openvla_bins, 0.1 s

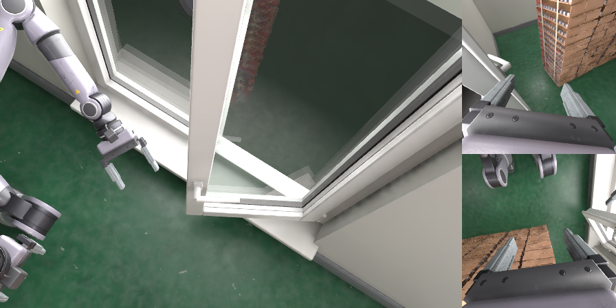R -415 230 794, -11 36 93, 52 -77 36, 94. L -249 57 1086, 46 86 24, -88 47 2, 94. Camera 1711, 11 -36 -93

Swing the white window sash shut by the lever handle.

128 128 128 128 128 128 255 131 138 132 109 108 112 255
